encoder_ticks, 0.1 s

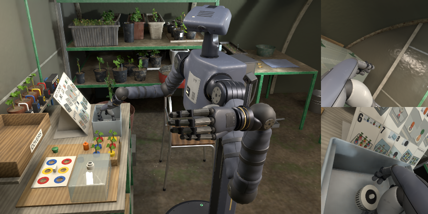R joints 1 45 -8 111 13 -81 57, 479 -422 55, -1 -3 -100, 79 -62 1, 71, tips 16 4 125, 24 90 125, 6 90 125, -10 40 61, -22 40 55. L joints 9 39 72 132 73 -79 61, 360 487 530, 86 -49 -13, -50 -79 -36, 96, tips 15 12 123, 21 -106 124, 4 -106 125, -13 -107 122, -28 -104 102. Torso joints 761. Base. Camera 564 1028 828, -25 -87 -43, -96 27 0
2063,2557,1962,3307,2196,1125,2696,71,16,4,125,24,90,125,6,90,125,-10,40,61,-22,40,55,2148,2492,2872,3553,2877,1151,2745,96,15,12,123,21,-106,124,4,-106,125,-13,-107,122,-28,-104,102,761,0,0,2048

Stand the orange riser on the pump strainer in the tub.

2087,2579,1964,3345,2245,1106,2650,53,15,14,125,24,78,125,7,78,125,-10,40,67,-21,39,59,2148,2492,2872,3553,2876,1151,2745,96,15,12,123,21,-106,124,4,-106,125,-13,-107,122,-28,-104,102,761,0,0,2048
